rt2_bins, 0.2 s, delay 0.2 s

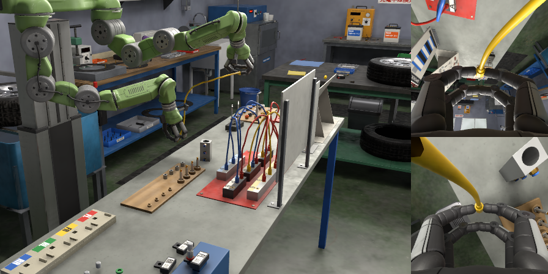R 439 169 86, 8 21 -98, 91 -41 -1, 9, tips 17 -12 131, 18 13 131, -18 4 129, -18 -6 129. L 654 347 371, -10 52 -85, -98 -18 0, 10, tips 17 13 130, 18 -12 130, -18 -5 129, -18 5 128. Base. Camera 1338 -1328 720, -43 84 -34, 89 45 1

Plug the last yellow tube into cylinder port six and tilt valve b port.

0 128 119 132 128 128 120 255 128 128 128 127 128 128 128 128 128 128 128 128 131 120 117 111 123 151 255 128 128 128 128 128 128 128 128 128 128 128 128 128 128 128
